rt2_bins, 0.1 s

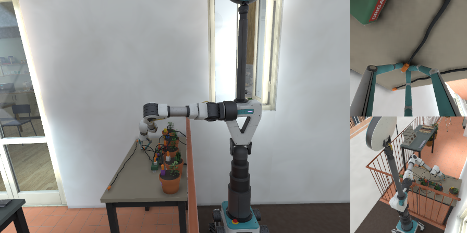R -300 -764 13, -45 -22 -86, 36 -93 6, 11, tips 0 -25 200, 4 2 200, -6 2 201. Base. Camera 1339 -369 746, -96 -6 -27, -4 100 -6

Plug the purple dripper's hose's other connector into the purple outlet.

0 129 128 129 128 128 128 237 128 140 124 113 119 120 143 119 120 128 128 128
